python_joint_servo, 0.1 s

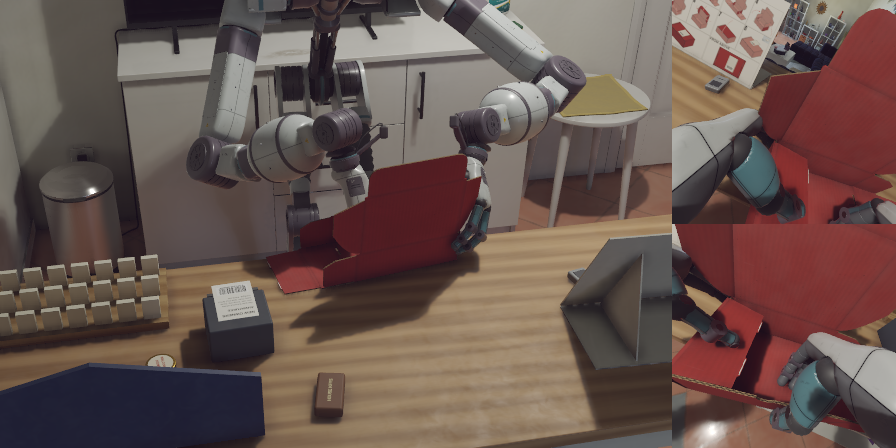R joints 65 19 -33 107 30 -99 46, 714 -35 807, -25 20 -95, 97 0 -25, 38, tips 21 20 153, 29 78 155, 6 81 152. L joints 72 48 -52 112 37 -56 109, 780 108 847, 23 -74 -63, -85 -47 25, 95, tips 23 -2 153, 30 -115 155, 7 -118 155. Torso joints 391. Base. Camera 2344 -412 1902, -83 15 -54, 18 98 0
right.servo_j([1.130, 0.340, -0.575, 1.866, 0.532, -1.734, 0.802])
right.gripper.move(0.038)
right.move_thumb(0.021, 0.020, 0.153)
right.move_index(0.029, 0.078, 0.155)
right.move_middle(0.006, 0.081, 0.152)
left.servo_j([1.251, 0.836, -0.904, 1.954, 0.638, -0.974, 1.897])
left.gripper.move(0.095)
left.move_thumb(0.023, -0.002, 0.153)
left.move_index(0.030, -0.115, 0.155)
left.move_middle(0.007, -0.118, 0.155)
torso.move(0.391)
base.move(0.000, 0.000, 0.000)

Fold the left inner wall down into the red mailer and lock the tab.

right.servo_j([1.128, 0.336, -0.572, 1.855, 0.545, -1.734, 0.800])
right.move_thumb(0.022, 0.024, 0.153)
right.move_middle(0.006, 0.086, 0.154)
left.servo_j([1.304, 0.787, -0.944, 1.997, 0.536, -1.252, 2.017])
left.gripper.move(0.080)
left.move_thumb(0.021, -0.003, 0.153)
left.move_index(0.030, -0.114, 0.154)
left.move_middle(0.006, -0.113, 0.155)
torso.move(0.389)
